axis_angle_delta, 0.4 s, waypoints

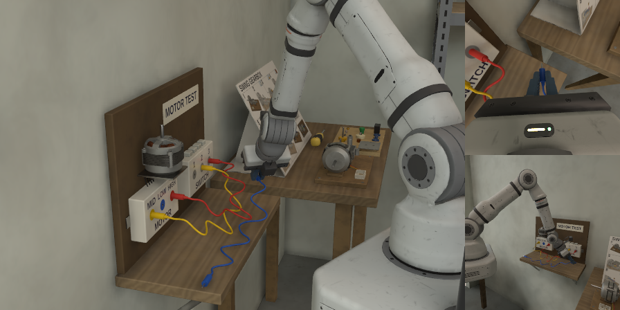R 645 -194 77, 58 -32 -75, -49 -87 -1, 11. Base. Camera -320 820 619, 68 -65 -33, -69 -72 -1

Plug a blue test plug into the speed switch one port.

position: 0.3 2.3 5.9; rotation: 0.00 0.00 1.00 18.0; gripper: 0.0
base: -0.1 0.0 0.0
